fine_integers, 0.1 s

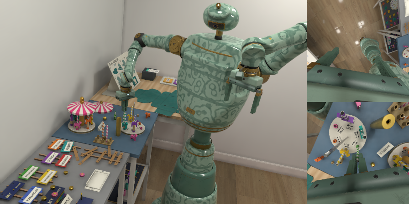R 257 -420 126, 0 0 -100, 100 -2 0, 7. L 300 350 502, 0 0 -100, 0 -100 0, 110. Base. Camera 1250 880 948, -62 -66 -42, -76 65 11
25707,-42015,12621,22462,21946,-49,723,29978,35021,50236,-31407,-13,-3,11000,0,0,0

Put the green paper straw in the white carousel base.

25628,-42028,12238,22456,21945,-48,823,29979,35029,50232,-31408,-12,-2,11000,12,8,0
